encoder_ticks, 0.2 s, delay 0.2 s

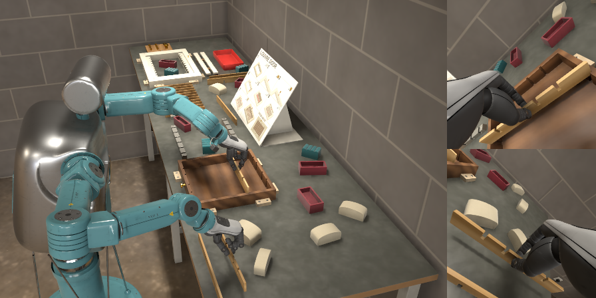R joints 51 106 -41 122 75 -44 36, 474 -454 70, 8 -1 -100, 100 -6 8, 0, tips 15 38 124, 16 54 125, 6 44 71. L joints 104 0 -84 75 51 -89 78, 616 -50 66, 1 2 -100, -100 -8 -1, 0, tips 15 -39 124, 16 -55 125, 6 -45 63. Torso joints 179. Base. Camera 219 -1374 978, 22 83 -52, 96 -26 -2
2628,3255,1578,3439,2907,1551,2460,0,15,38,124,16,54,125,6,44,71,3230,2049,1092,2907,2627,1030,2933,0,15,-39,124,16,-55,125,6,-45,63,179,0,0,2048

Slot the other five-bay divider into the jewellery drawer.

2640,3261,1625,3429,2967,1506,2423,0,16,47,121,18,45,121,6,44,67,3219,2068,1082,2962,2587,1029,2989,0,17,-49,121,18,-45,122,6,-45,63,179,0,0,2048
